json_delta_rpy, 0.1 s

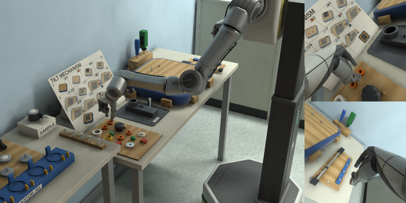R 424 -432 170, 0 0 -100, 100 1 0, 7, tips 17 34 123, 18 68 124, 7 47 80, -11 43 71. L 621 508 44, 0 0 -100, -91 41 0, 17, tips 15 -27 134, 16 -74 136, 7 -47 80, -11 -44 71. Base. Camera -458 1999 1116, 43 -77 -48, -87 -49 0

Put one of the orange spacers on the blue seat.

{"left": {"position": {"x": 0.2, "y": 0.4, "z": -7.8}}}
